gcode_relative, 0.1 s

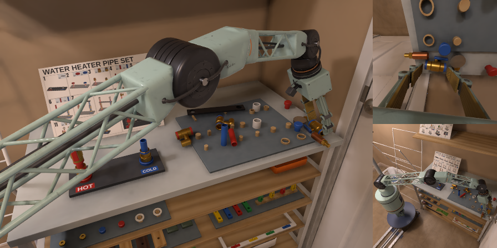R 1105 -595 47, 24 -34 -91, 81 58 0, 84. Base. Camera 137 -496 623, 75 35 -55, 40 -92 -4

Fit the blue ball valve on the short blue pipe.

G91 G1 X0.3 Y-0.4 Z-1.1
